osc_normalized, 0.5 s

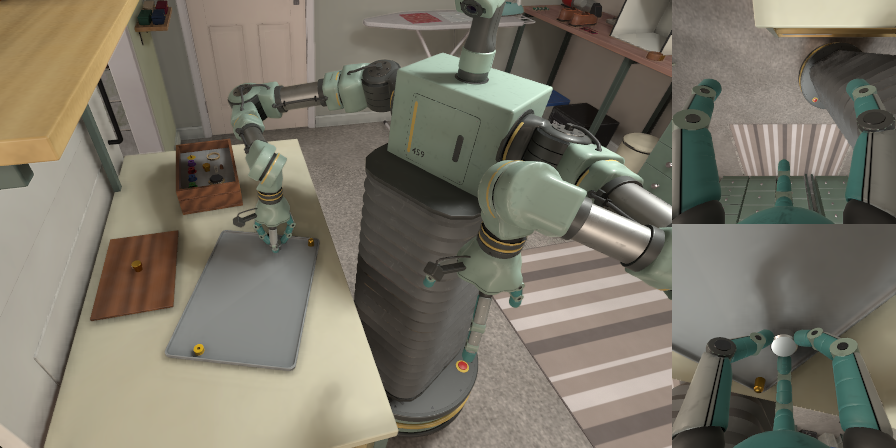R 380 -254 28, 0 1 -100, -62 -79 0, 28, tips 0 -22 147, 18 11 146, -19 11 147. L 363 269 240, 0 0 -100, 0 -100 0, 142, tips 0 82 147, 71 -41 147, -71 -41 147. Base. Camera 802 389 764, -53 -53 -66, -72 69 3

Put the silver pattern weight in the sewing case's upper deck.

[-0.027, -0.157, 0.443, 0.001, 0.001, -0.014, 0.82, 0.000, 0.019, -0.008, -0.024, -0.012, -0.012, 0.021, -0.015, -0.014, 0.000, 0.000, 0.000, 0.000, 0.000, 0.000, -1.00, 0.000, 0.000, 0.000, 0.000, 0.000, 0.000, 0.000, 0.000, 0.000, 0.000, 0.000, 0.000]
